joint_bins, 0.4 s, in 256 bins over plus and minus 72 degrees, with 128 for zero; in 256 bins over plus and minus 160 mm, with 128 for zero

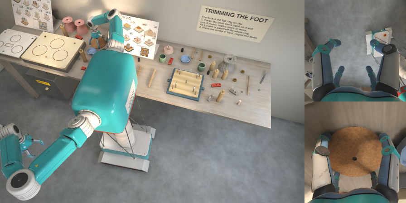R joints 37 89 -65 70 104 -61 -37, 371 -668 10, 1 0 -100, 91 41 0, 126, tips 0 -75 122, 73 0 122, 0 72 123, -74 0 122. L joints 72 95 -68 126 -81 82 -7, 355 377 186, 0 1 -100, 58 -82 -1, 90, tips 0 52 123, 51 0 123, 0 -52 123, -52 0 123. Torso joints 401. Base. Camera -366 594 1256, 10 -51 -86, -98 -19 0

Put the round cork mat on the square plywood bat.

128 128 128 129 128 128 129 242 128 127 128 131 128 127 128 131 127 126 128 128 128 128 128 128 128 128 128 183 128 128 128 128 128 128 128 128 128 128 128 128 128 128 128 128
